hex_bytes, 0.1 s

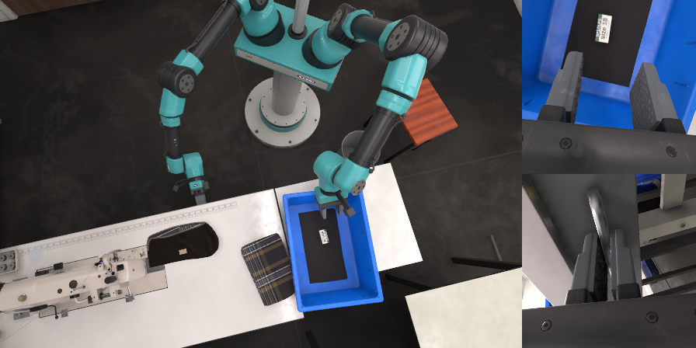R -264 1297 152, 22 21 -95, -5 98 21, 8. L 235 986 93, 15 79 -59, -97 1 -24, 44. Camera 1323, 0 98 22, 100 0 0

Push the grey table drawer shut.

7F57F483A800800800FE978D7FC71B8158C27F2889
